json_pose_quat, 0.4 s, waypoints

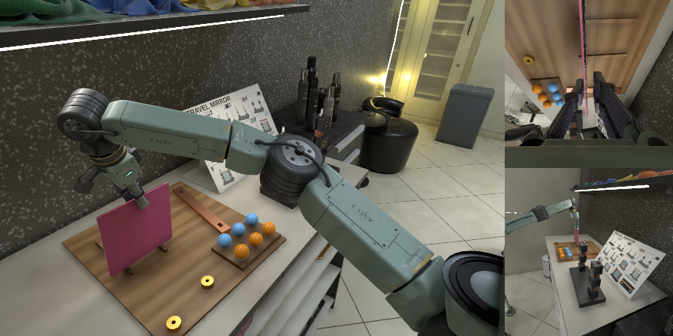R 874 73 198, 11 -33 -94, 99 -6 14, 15. Base. Camera 320 401 625, 51 -70 -50, -81 -59 1
{"arm": {"position": [0.874, 0.073, 0.198], "rotation": [0.161, 0.724, 0.667, -0.073], "gripper": 0.015}, "base": [0.000, 0.000, 0.000]}

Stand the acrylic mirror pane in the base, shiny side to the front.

{"arm": {"position": [0.875, 0.076, 0.196], "rotation": [0.223, 0.712, 0.651, -0.138]}}
